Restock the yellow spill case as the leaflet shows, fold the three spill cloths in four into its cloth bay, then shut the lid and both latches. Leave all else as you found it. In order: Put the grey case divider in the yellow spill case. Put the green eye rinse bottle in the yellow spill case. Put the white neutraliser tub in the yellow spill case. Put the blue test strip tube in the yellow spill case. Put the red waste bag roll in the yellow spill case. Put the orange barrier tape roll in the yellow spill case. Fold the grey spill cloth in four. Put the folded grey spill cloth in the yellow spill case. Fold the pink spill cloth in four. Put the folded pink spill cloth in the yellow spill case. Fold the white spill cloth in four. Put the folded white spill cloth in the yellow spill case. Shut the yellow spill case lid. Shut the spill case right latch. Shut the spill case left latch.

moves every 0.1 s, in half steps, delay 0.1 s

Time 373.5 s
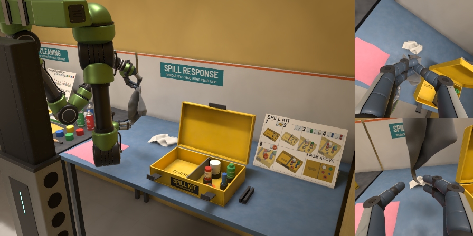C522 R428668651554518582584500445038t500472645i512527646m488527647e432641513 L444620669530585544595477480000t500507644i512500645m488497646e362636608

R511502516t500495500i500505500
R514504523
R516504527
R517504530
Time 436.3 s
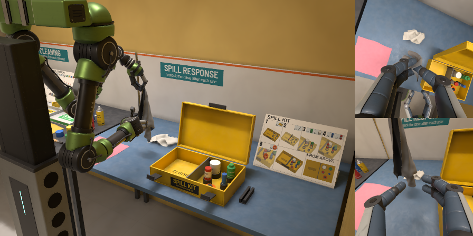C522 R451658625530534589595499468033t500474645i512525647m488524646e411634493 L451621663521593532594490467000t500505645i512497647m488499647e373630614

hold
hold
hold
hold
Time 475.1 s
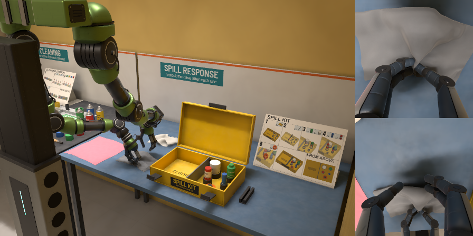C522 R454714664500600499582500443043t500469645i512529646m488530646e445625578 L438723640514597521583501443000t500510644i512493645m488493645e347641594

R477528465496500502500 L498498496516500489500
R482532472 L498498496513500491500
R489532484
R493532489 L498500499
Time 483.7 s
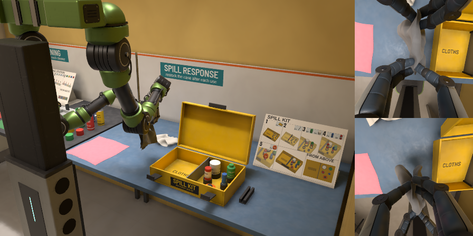C522 R470667644497600494583499445000t500489644i512504647m488504646e462630556 L457667624515596523584500445000t500509644i512493645m488493645e364642578

B496436500
B497439501
B497444501
B497451500
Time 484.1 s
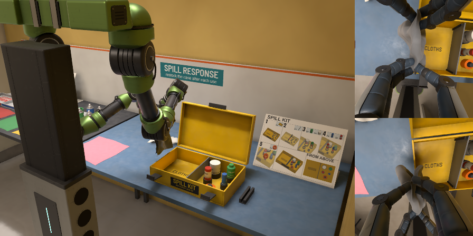C522 R490667629497600495584500445000t500489644i512504647m488504646e482630542 L477667609515596523584500446000t500509644i512493645m488493645e384642562

B497460500
R494498501500500500500 B498472500
B499484500
hold
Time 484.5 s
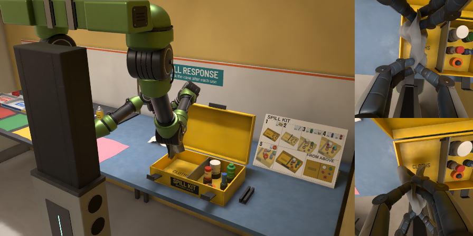C522 R501667621496600495583500445000t500489644i512504647m488504646e492630534 L488667601515596523584501446000t500509644i512493645m488493645e395642555

hold
hold
hold
hold
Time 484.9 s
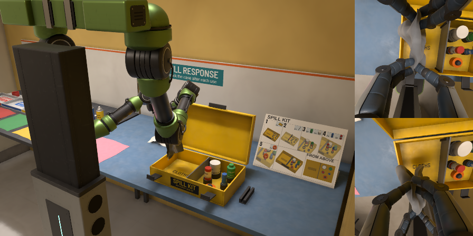C522 R500667622497600494584499445000t500489644i512504647m488504646e492630534 L486667602515596523584500446000t500509644i512493645m488493645e395642555

hold
hold
hold
hold
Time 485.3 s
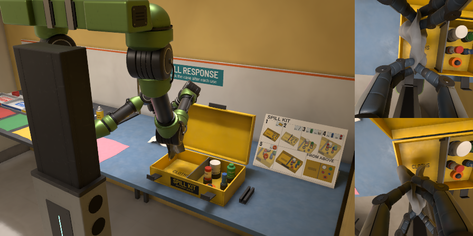C522 R501667621497600495583500445000t500489644i512504647m488504646e492630534 L487667601515596523584500446000t500509644i512493645m488493645e395642555

hold
hold
hold
hold
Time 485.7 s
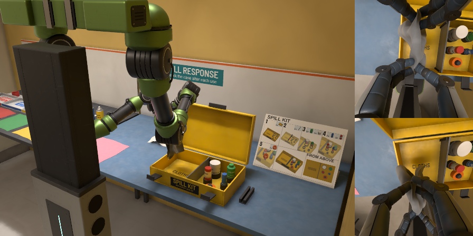C522 R500667621497600494584500445000t500489644i512504647m488504646e492630534 L487667602515596523584500446000t500509644i512493645m488493645e395642555

hold
hold
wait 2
R499504497 L499504497
R499510497 L499510497
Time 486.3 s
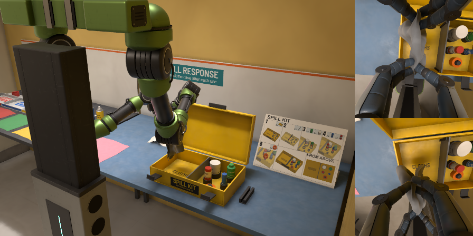C522 R500667621497600495584500445000t500489644i512504647m488504646e492630534 L487667602515596523584500446000t500509644i512493645m488493645e395642555

R500522496502500501500 L500522496502500501500
R500532496501500503500 L500532496
R500542496502500504500 L500542496502500504500
R500550496 L500550496
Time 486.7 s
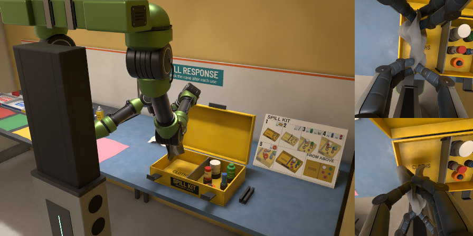C522 R501671621496600495584501445000t500489644i512504647m488504646e492631533 L487671601514596524584501446000t500509644i512493645m488493645e394642554

R500556496502500504500 L499554494502500504500
R499556497504500505500 L498556496504500505500
R493554500505500508500 L491552499505500508500
R487550506508500510500 L485550505508500510500
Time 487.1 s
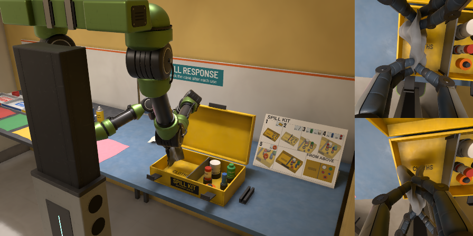C522 R500680621493600496584504445000t500489644i512504647m488504646e492631531 L487680601511596525584504446000t500509644i512493645m488493645e393642553

R476546511510500514500 L477546509509500513500
R470544517511500516500 L472544515511500516500
R465540518513500517500 L464540520511500516500
R463538521512500519500 L463538521513500517500
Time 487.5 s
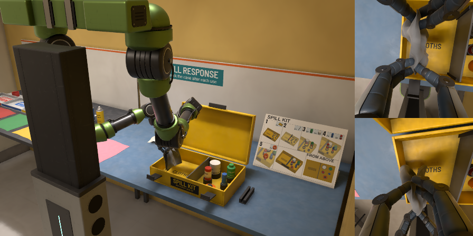C522 R496687623485599501583513446000t500489644i512504647m488504646e492632531 L483687603504595530583513446000t500509644i512493645m488493645e392642553

R466534521513500517500 L463534521513500517500
R467530519511500516500 L467530519511500516500
R474522515509500513500 L474522515509500513500
R482514510506500509500 L480514509506500509500
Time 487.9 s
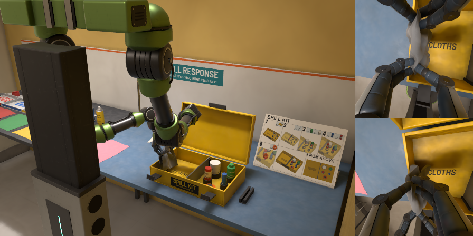C522 R491692627477597507581523447000t500489644i512504647m488504646e492631532 L478692607496593535582524447000t500509644i512493645m488493645e391642552

R490508505 L488508504
hold
R497500501502500501500
R498498499
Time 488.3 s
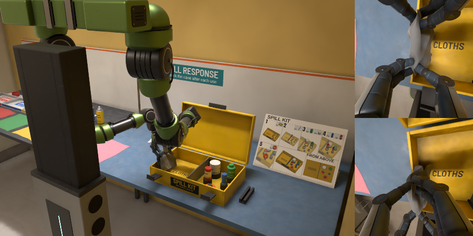C522 R490693628475596508581526447000t500489644i512504647m488504646e492631532 L476693608494593537581526448000t500509644i512493645m488493645e391642552

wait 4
R502500497 L502500497
R507502493498500499500 L507502493498500499500
R515506488498500496500 L515506488498500496500
R522508483496500495500 L522508483496500495500
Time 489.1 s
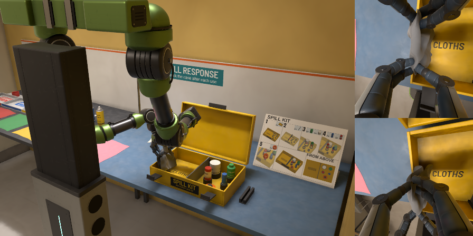C522 R490694627475596508581526447000t500489644i512504647m488504646e493631532 L477694607494593537581526448000t500509644i512493645m488493645e391642552

R530512479495500492500 L530512479495500492500
R535514475494500491500 L535514475494500491500
R537516471493500489500 L537518471493500489500
R539516472491500487500 L540518471491500487500
